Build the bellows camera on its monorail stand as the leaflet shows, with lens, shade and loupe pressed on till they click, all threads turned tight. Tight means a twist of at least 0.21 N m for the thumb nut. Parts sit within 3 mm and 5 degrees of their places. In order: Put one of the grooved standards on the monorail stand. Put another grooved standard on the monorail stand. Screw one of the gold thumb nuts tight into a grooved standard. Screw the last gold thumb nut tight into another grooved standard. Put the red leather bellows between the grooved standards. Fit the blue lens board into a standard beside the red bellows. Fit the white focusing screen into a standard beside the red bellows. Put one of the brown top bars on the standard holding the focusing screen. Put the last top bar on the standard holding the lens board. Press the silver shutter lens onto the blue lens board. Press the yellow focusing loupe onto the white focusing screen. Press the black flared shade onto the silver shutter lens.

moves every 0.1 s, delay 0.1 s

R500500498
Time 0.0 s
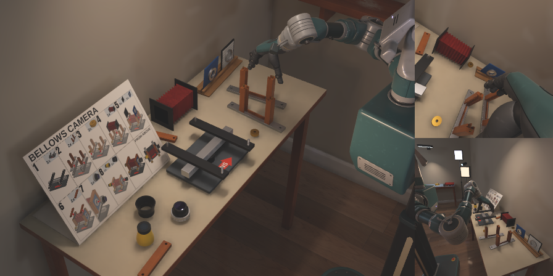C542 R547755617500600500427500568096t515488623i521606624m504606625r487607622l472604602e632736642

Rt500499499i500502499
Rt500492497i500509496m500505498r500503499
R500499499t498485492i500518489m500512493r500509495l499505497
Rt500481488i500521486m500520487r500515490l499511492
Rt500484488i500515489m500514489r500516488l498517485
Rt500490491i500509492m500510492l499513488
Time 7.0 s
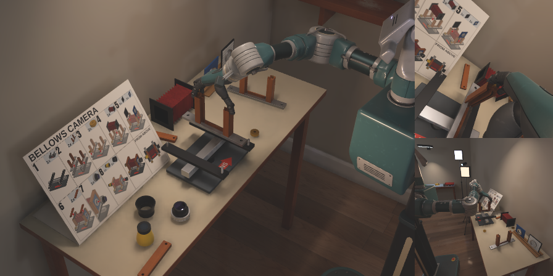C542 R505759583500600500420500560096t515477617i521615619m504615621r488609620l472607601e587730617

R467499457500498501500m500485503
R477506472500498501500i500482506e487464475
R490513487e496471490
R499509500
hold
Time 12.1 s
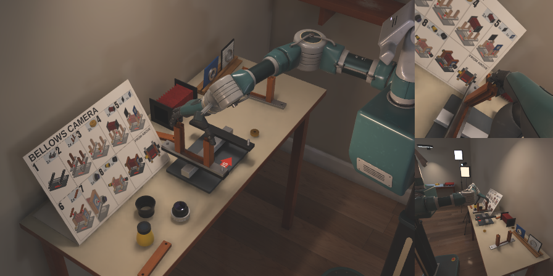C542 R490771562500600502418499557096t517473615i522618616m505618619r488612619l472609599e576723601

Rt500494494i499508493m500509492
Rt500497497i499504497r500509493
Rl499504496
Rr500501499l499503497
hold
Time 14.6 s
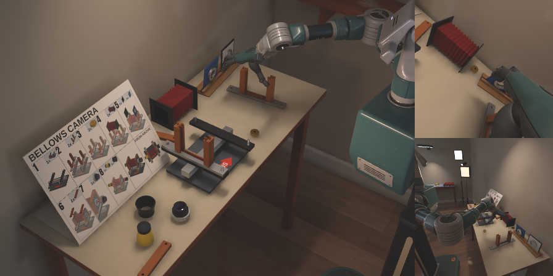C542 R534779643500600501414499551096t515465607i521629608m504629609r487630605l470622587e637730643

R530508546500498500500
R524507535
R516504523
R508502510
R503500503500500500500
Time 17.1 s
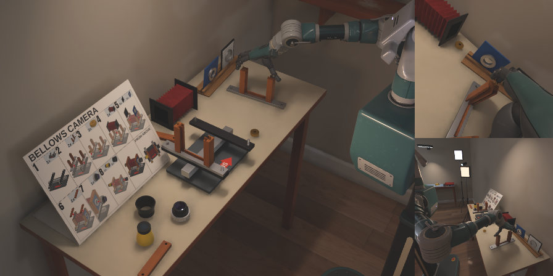C542 R546791663500600500413500549096t515468610i521625610m504628611r487628607l470623586e650735644

Ri500495504m500495504r500495504l501495505
hold
Ri500495504m500495504r500495504l501496504
Ri500495504m500495504r500496504l501498502
Rm500495503r500496504l501498503
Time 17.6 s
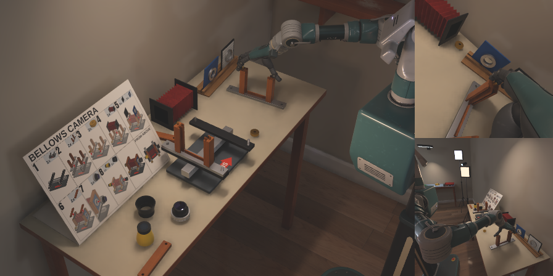C542 R546791663500600500413500549096t515465608i521622614m504623615r488623611l471618591e650735644

Ri500495504m500495504r500495504l500497503
Ri500500499m500495504r500493504l500496504
Rt500501501i500498501m500500499r500494503l500495504
Rt500508506i500494503m500499499
Rt500515510i500490505m500497500
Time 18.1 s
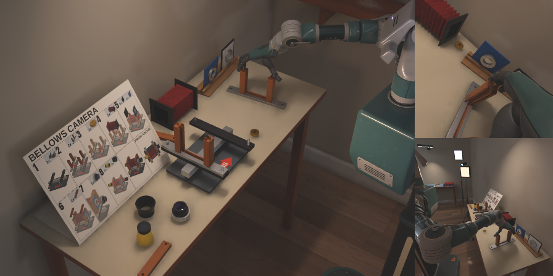C542 R545791663500600500413500549096t515465608i521619616m504618619r488614617l472612596e650735644

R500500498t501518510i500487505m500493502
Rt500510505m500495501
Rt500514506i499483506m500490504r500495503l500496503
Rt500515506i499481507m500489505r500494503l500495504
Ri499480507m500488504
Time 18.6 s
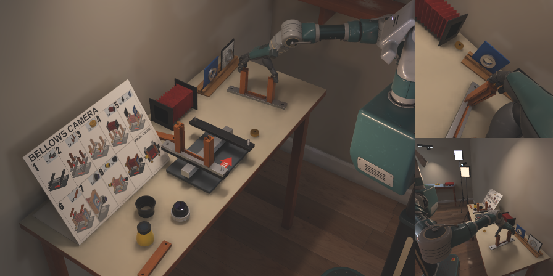C542 R546791663500600500413500549096t515476617i521615618m504616619r488612619l472610598e650735644

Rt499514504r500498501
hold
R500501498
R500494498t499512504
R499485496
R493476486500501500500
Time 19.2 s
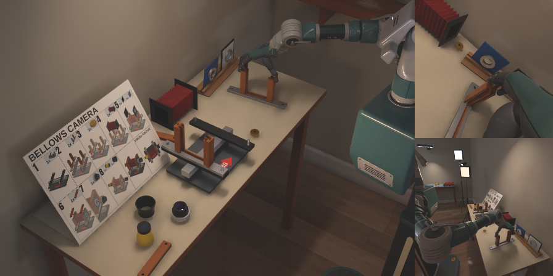C542 R546790663500600500413500548096t516476617i521615619m504615621r488607621l472605602e650735644

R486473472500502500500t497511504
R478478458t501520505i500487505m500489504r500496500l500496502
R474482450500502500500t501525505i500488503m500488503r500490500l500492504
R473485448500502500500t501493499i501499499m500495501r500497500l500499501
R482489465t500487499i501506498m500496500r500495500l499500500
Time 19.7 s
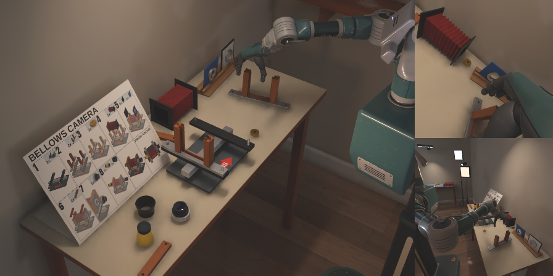C542 R537779646500600500414500551072t515504625i520588628m504595626r488600621l473597606e643731644

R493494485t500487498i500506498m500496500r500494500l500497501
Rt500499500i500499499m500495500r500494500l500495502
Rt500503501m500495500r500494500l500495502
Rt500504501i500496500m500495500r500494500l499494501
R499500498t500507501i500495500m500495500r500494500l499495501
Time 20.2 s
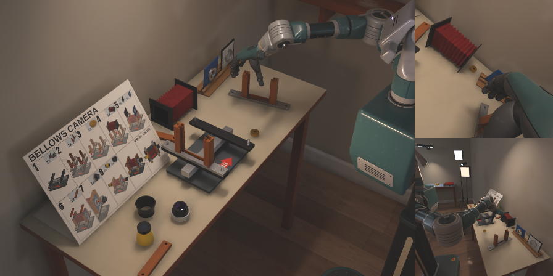C542 R534777640500600500414500552085t515490624i521592625m504590626r488593621l473590609e638730643

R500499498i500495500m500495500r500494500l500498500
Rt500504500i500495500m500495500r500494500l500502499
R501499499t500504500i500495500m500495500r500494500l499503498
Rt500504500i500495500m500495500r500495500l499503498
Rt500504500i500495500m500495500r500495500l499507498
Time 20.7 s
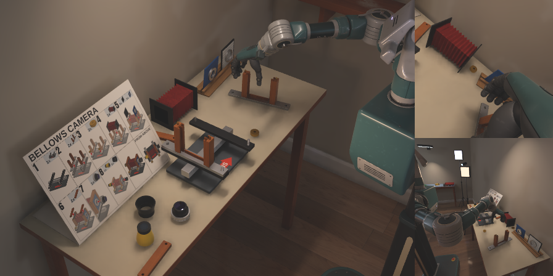C542 R534777640500600500414500552070t515498625i521584625m504582626r488584621l474582611e638730643

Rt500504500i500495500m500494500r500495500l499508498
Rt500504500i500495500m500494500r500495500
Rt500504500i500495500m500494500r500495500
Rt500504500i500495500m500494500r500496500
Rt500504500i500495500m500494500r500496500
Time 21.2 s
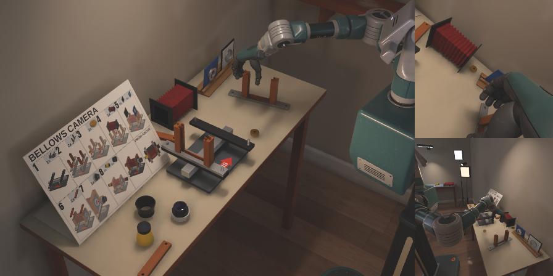C542 R534777640500600500414500552054t515505625i521576625m504572626r488575621l472590609e638730643

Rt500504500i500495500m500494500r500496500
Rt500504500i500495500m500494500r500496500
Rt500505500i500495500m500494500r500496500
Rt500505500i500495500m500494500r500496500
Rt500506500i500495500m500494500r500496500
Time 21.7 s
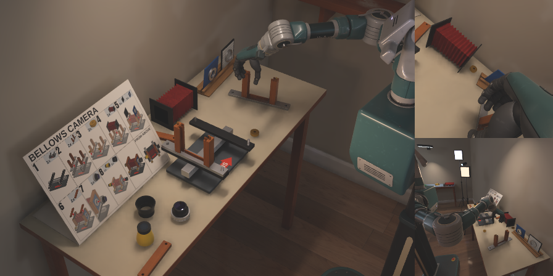C542 R534777640500600500414500552040t515511625i521569625m504564626r488570621l472590609e638730643

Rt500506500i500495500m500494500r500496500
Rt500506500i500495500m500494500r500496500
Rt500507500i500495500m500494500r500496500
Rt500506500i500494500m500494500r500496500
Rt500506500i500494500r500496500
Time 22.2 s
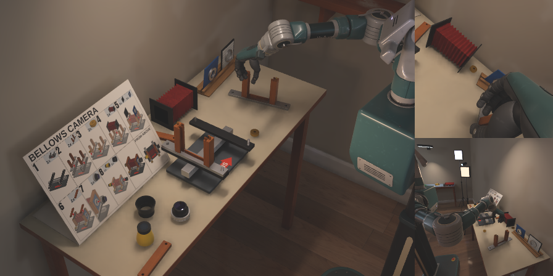C542 R534777640500600500414500552021t515521625i521560626m504553626r488563621l472590609e638730643

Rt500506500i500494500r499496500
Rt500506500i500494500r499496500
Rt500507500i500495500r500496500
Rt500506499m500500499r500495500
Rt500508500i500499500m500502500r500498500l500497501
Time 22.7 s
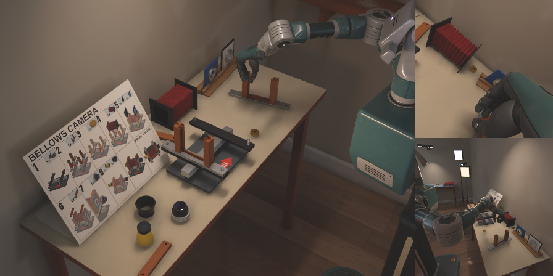C542 R534777640500600500414500552006t515530625i521552626m504550626r487557621l472590609e638730643

R502501502500499500500t499500500i500511500m500512500r500507500l501475500
R506503507500498500500t499492500i500517500m500514500r499514500l502482500
R514505516500497500500t500485500i500520500m500517500r500518500l501495498
R521505525500495500500t500483500i500519500m500515500r500518500l500511499
R526505531500494500500t500482500i500519500m500516500r501513501l499515500
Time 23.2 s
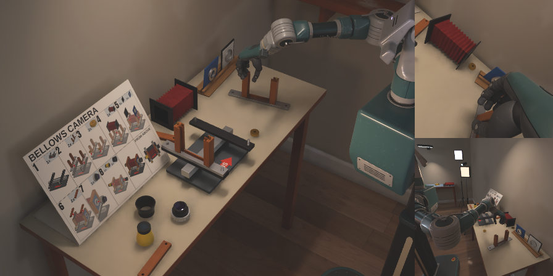C542 R537778645500600500413500549030t515523625i521569626m504567625r487571621l473574609e641730644

R526505533501493500500t500482499i500518499m500517500r500515500l500516499
R522507527501493500500t500482499i500518499m500519500r500517500l500515497
R515509519500495500500t500483500i500517500m500521500r500517499l500514495
R508507509500497500500t500483498i500512500m500521499r500519499l500513493
R503503503t500483495i500515495m500519496r500519496l500511493
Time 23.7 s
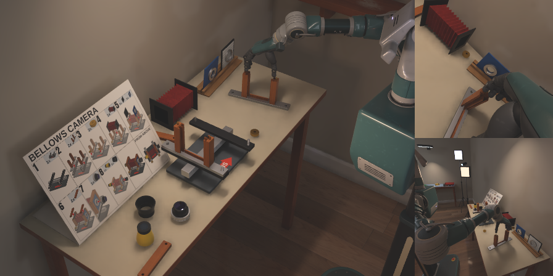C542 R548782659500600500408500540089t515495625i521600626m504597626r487597622l472598606e653732644

Rt500484493i500517492m500517493r500514495l500513491
Rt498483491i500520488m500516490r500517489l499516488
Rt499483487i500520485m500513490r500517487l497517485
Rt499489490i500512490m500510492r500513490
Rt501494494i500507493m500508494r500507495
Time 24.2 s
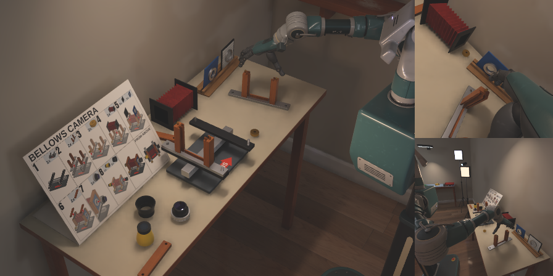C542 R548782659500600500408500539096t514470614i521622615m504622615r487623611l472616593e654733644

Rt501500499i500500499m500503498r500501500
R500505498t501501501r500499501l499503496
R500513498i500499501
R501520499
R501521499
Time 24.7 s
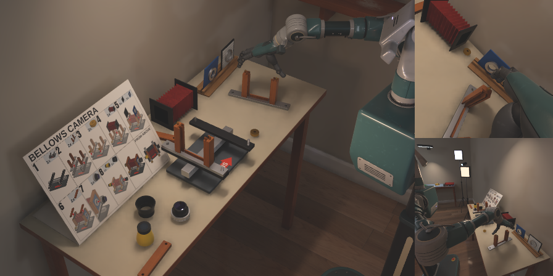C542 R548786659500600500408500539096t515466609i521627609m504628611r487628607l471620589e654734644

R500515499
hold
hold
hold
Ri500496503m500496503r500496503l501495505
Ri500495504m500495504r500495504l501494506
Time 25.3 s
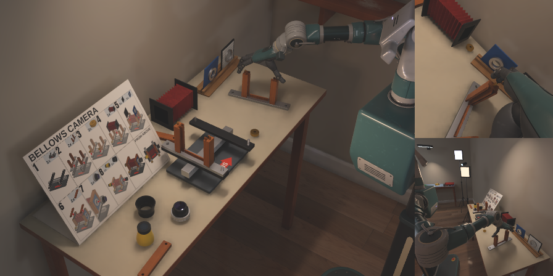C542 R548791659500600500408500539096t515466609i521627610m504628611r487628607l471620589e654736644

Ri500495504m500495504r500495504
Ri500495504m500495504r500496504l500495504
Ri500495504m500495504r500496504l500495504
Ri500495504m500495504r500495504l500495504
Ri500499501m500495503r500494504l500496503
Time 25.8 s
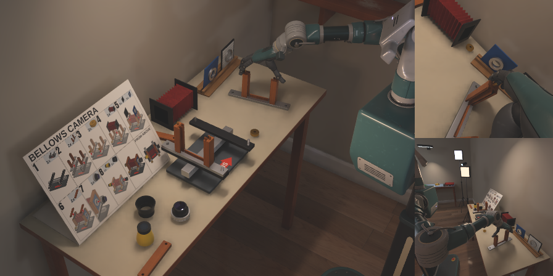C542 R548791659500600500408500539096t515466609i521620615m504621616r487622612l472612597e654736644

Rm500495503r500493504l500495503
R501500498t500505503i500494502m500498500r500494503l500500499
Rt500512508i500489505m500497501
Rt501519511i500486506m500494501l500503498
Rt500514507i500488505
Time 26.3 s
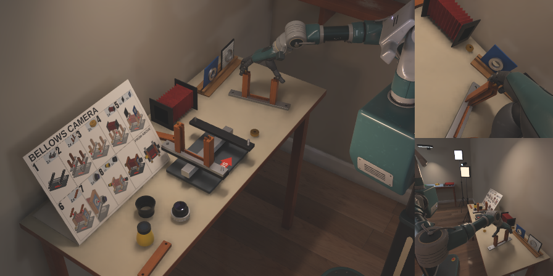C542 R548791659500600500408500539096t515469612i521617617m504617619r487612618l472607599e654736644

Rt500512505i500485506m500491503r500498501l500499501
Rt499515505i500482507m500489504r500495503l500496503
Ri500481507l500496503
Rt498516505i500480507m500489503
hold
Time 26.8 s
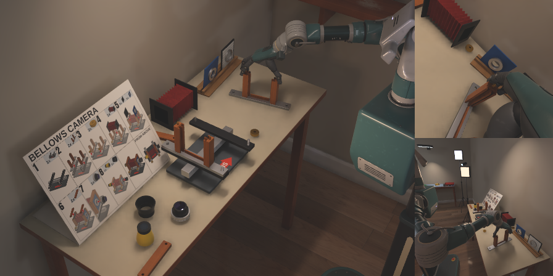C542 R548790659499600500408499539096t516477617i521616619m504615621r487609621l472606601e654736644

hold
R500496498
R500488497
R495479489500501500500
R490473477500502500500
R482475462500503500500t498516505i499479507m500488503
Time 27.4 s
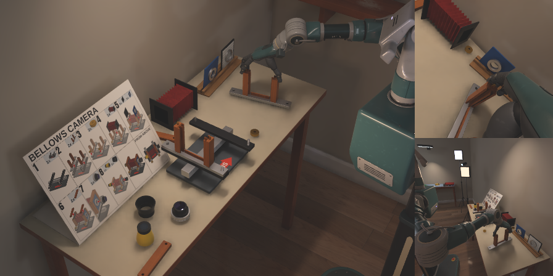C542 R548788659500600500408500539096t516477618i521616619m504615621r488607622l472605602e654735644

R476479453500504500500
R471482449500504500500e466489499
R470482449500503500500e462490497
R470481449500502500500e459490495
R470480449500502500500
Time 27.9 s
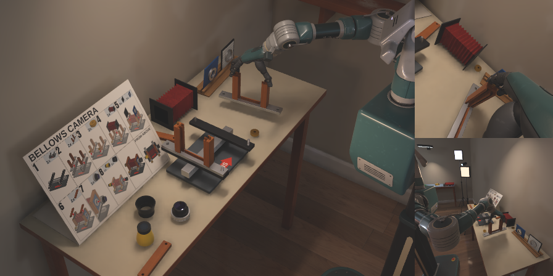C542 R536777637500600500411500545096t516476618i521615619m504615621r487607622l472605602e640730644

R469479450500503500500
R469479450500503500500
R470478450500503500500
R472477450501504500500
R475477452500506500500
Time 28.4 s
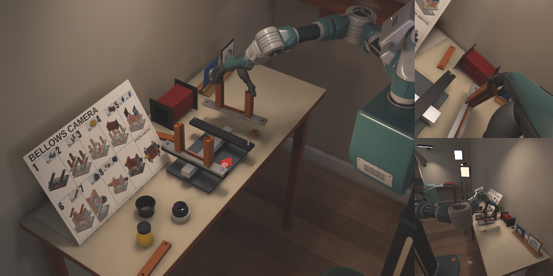C542 R521767612500600500413500549096t516476618i521615619m504615621r487607622l472605602e617724638

R478479455500507500500t498516505i499479506m501489502
R484490468500505501500
R492506482
R498512495500501500500
hold
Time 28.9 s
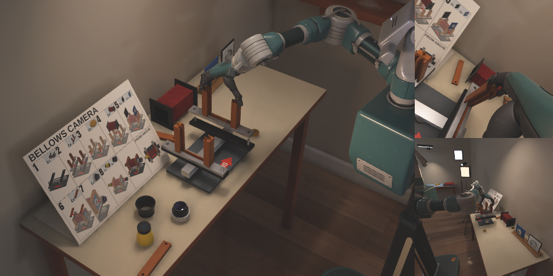C542 R511761594499600500417499556096t516476617i521615619m505615621r487607622l472605602e601719628

hold
hold
R501499498
R502500498500501501500
R503502497
